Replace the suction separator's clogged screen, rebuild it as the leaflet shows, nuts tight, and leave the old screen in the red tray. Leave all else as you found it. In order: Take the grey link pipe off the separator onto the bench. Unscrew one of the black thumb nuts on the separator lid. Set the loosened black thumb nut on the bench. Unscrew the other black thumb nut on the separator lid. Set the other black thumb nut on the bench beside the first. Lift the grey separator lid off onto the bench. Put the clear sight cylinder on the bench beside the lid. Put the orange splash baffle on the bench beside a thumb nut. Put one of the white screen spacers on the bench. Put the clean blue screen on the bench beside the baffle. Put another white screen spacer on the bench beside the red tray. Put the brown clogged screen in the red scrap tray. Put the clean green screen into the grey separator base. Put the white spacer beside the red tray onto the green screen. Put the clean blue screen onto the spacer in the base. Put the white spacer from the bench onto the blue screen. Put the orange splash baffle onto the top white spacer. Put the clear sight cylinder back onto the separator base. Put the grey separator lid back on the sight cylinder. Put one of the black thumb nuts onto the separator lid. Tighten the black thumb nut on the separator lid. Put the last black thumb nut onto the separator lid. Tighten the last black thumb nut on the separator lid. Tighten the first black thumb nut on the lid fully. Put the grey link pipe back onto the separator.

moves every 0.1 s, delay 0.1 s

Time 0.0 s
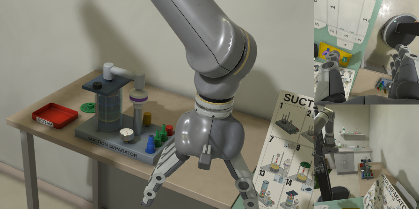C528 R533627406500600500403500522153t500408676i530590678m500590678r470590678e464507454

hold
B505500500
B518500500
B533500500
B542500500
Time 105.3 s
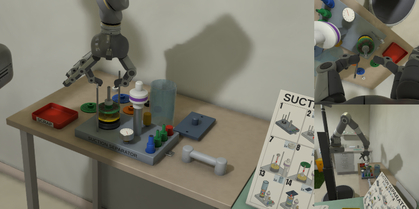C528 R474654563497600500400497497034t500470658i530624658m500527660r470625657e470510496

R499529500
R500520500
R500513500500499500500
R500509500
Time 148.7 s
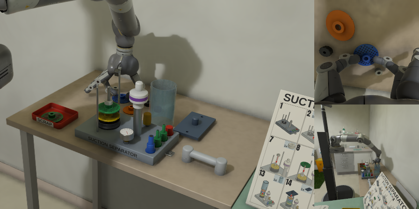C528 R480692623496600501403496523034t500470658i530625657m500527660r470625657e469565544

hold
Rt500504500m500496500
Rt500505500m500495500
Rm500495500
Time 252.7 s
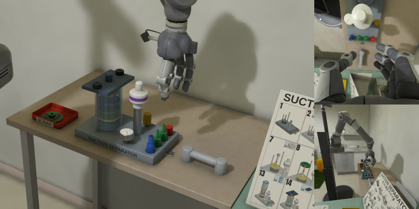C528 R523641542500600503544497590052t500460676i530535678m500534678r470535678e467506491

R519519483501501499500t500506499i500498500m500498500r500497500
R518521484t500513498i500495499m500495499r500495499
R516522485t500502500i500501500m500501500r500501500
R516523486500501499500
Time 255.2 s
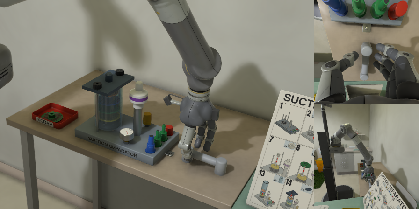C528 R541682527502600505547495588046t500464676i530534678m500534678r470534678e487538488

R499506500
R500503500
hold
hold
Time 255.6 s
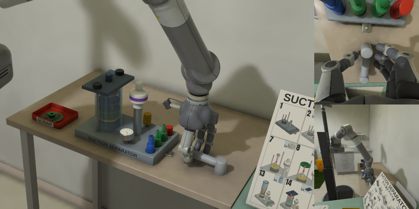C528 R542685528503600505547494588046t500464676i530534678m500534678r470534678e487540488

Rt500504500i500497500m500496500r500496500
Rt500512500i500489500m500488500r500488500
Ri500489500m500488500r500488500
Rt500512500i500489500m500488500r500488500
Rt500511500i500489500m500490500r500490500
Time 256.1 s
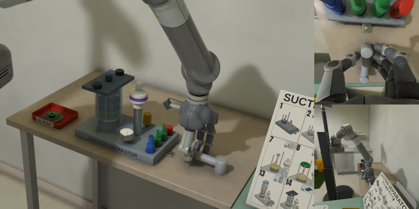C528 R541685528503600505547494588029t500472676i530526678m500525678r470525678e487540488

Rt500505498i500498499m500497499r500497499
Rt500513494i500495497m500494497r500495497
Rt500522490i500491496m500489495r500490495
Rt500522490i500489496m500488495r500489496
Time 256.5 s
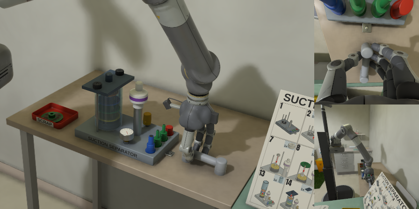C528 R541685528503600505547494588020t500477676i530521678m500520678r470519678e487540488

Rt500522490i500488496m500486495r500488496
Rt500521491
hold
hold
R499493500
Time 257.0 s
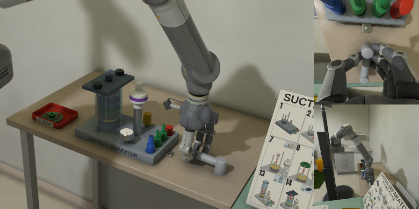C528 R541685528503600505547494588018t500479675i530521677m500520678r470519677e487540488

R499484500e496489496
R499471501e492479494
R497459502e488471494
R494451503
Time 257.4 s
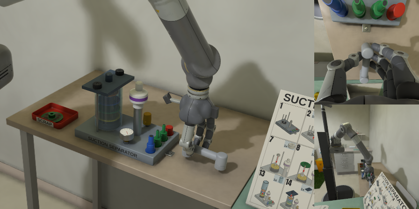C528 R541678528503600505547494588018t500479675i530521677m500520678r470519677e485535487

R490448505500499500500
R486447508
R481449511
R476453514500499500500
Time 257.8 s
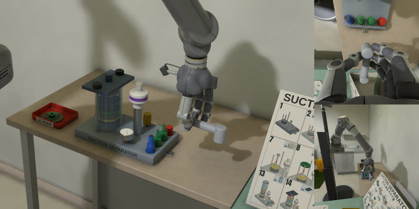C528 R537656530504600506546493588018t500479675i530521677m500520678r470519677e477518485

R471456516
R466461519e472469501
R463465521501499501500e472472502
R461471522e471474506
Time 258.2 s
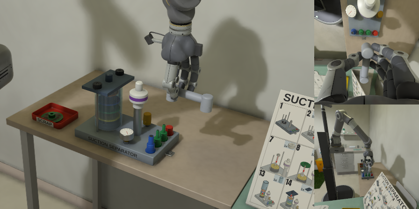C528 R524636537504600506545493589018t500479675i530521677m500520678r470519677e464502485

R458476525e471477508
R455481526500500500500e473480509
R454486527500499500500
R453492526
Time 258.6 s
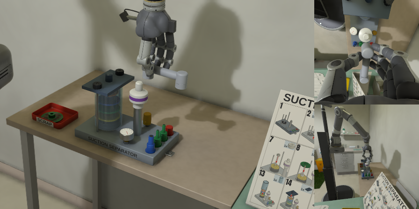C528 R505625546504600507545492589018t500479675i530521677m500520678r470519677e451491488

R454497526
R459503524501499500500
R466509520
R476513513
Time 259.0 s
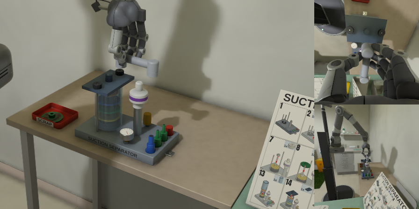C528 R485624557505600507544491590018t500479675i530521677m500520678r470519677e441486494

R487513508
R494510503
R498505501
R500502500
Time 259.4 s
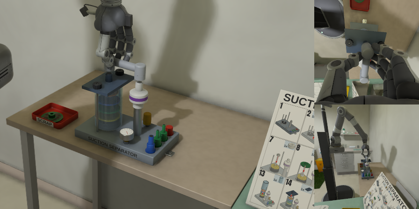C528 R478629561504600508543491590018t500479675i530521677m500520678r470519677e441487498

hold
hold
R500499500
hold
hold
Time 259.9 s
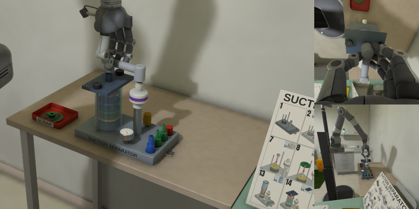C528 R478630561504600508543491590018t500479675i530521677m500520678r470519677e442487498

R500503500
R500506500500499499500
R500508500
R499508499
R499507500
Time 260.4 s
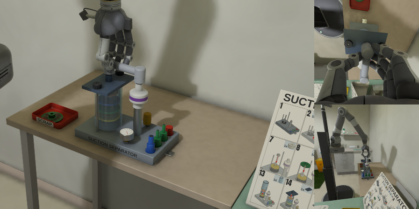C528 R478632561505600508542491590018t500479675i530521677m500520678r470519677e443488499

R500506500
hold
hold
hold
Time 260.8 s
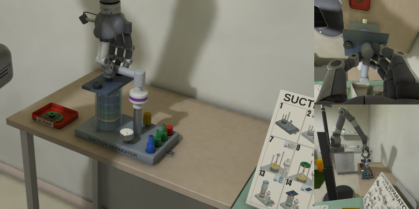C528 R478634561505600508542491590018t500479675i530521677m500520678r470519677e444489500

hold
R500504500501500501500
R500507499501500502500
R500508499501501502500
R501507500501501502500
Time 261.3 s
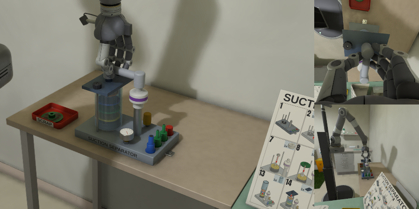C528 R478636561503600509542490590018t500479675i530521677m500520678r470519677e446490500

R501505500501500502500
R501504500
R500502500
R500501500500500500500t500515494i500491497m500489496r500492497
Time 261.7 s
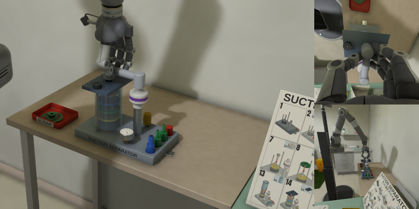C528 R478636561502599510543490590018t500479674i530521677m500520678r470519677e447490499

Rt500505498i500497499m500496499r500497499
R500501500t500499500i500501500m500501500r500501500
R500501500500501500500t500498500i500502500m500502500r500502500
Rt500497500i500503500m500503500r500503500
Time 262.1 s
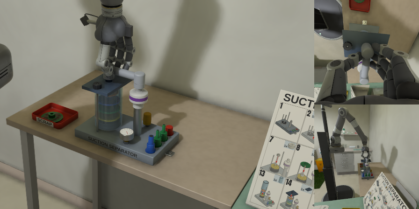C528 R478636561502599510543490590020t500478675i530522677m500521678r470520677e447490499

Rt500496500i500504500m500504500r500504500
Rt500487500i500513500m500512500r500512500
Rt500489501i500510501r500511501
Rt500491501m500508500r500509501
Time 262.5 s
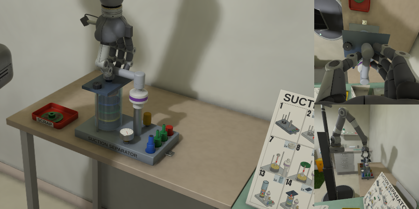C528 R478636561502600510543490590030t500473675i530527677m500526678r470525677e447490499

hold
hold
hold
R500494500
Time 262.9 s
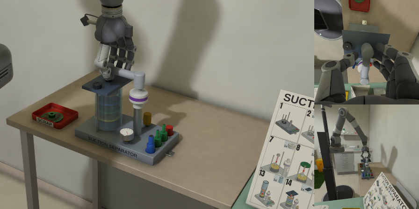C528 R478636561502599510543490590047t500465676i530534678m500534678r470534678e447490499

R500487500
R500476500e488491488
R499467499
R496459495
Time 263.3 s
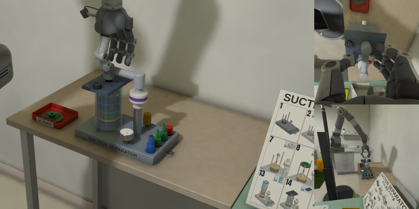C528 R478628561503599510543490590047t500464676i530534678m500534678r470534678e443488496

R491456491
R485462486
R482470482
R483477483
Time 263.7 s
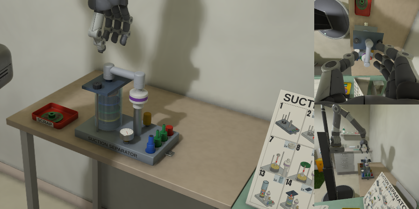C528 R473611556503599510543490590047t500464676i530534678m500534678r470534678e427480489

R486484486
R491490490
R495494494
R498497497
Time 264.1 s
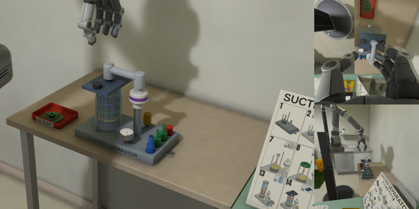C528 R468604550503599510543490590047t500464676i530534678m500534678r470534678e412475487

hold
hold
hold
hold
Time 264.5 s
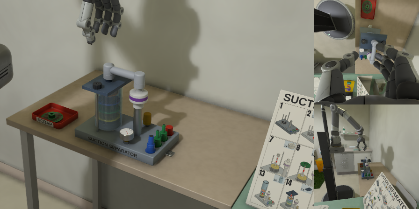C528 R468604550502599510543490590047t500464676i530534678m500534678r470534678e411475487

hold
hold
hold
hold
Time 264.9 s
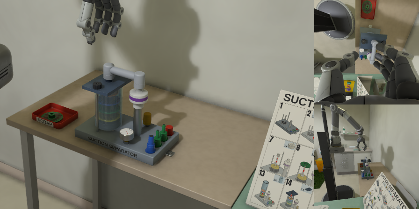C528 R468604550502599510543490590047t500464676i530534678m500534678r470534678e411475487

hold
hold
hold
hold
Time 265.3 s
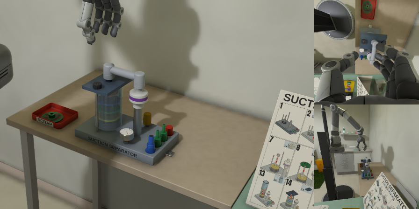C528 R468604550502599510543490590047t500464676i530534678m500534678r470534678e411475487

done
